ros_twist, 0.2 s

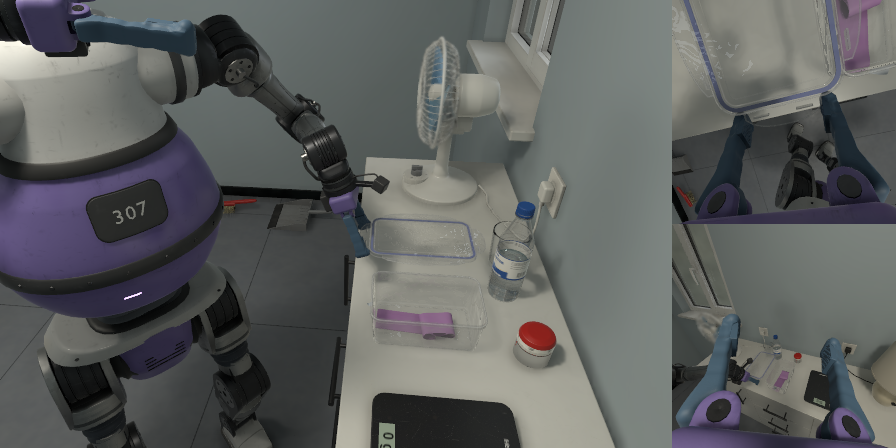R 393 50 1397, 38 92 -7, 87 -38 -31, 100. L 291 393 900, 29 24 -93, 71 -71 4, 84. Camera 855 -135 1483, -63 51 -58, 63 78 0

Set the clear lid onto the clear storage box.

right_twist: {linear: {x: 0.000, y: 0.000, z: 0.000}, angular: {x: 0.00, y: 0.00, z: 0.00}}
right_gripper: {position: 0.100}
left_twist: {linear: {x: 0.142, y: -0.146, z: 0.004}, angular: {x: 0.01, y: -0.02, z: 0.01}}
left_gripper: {position: 0.074}
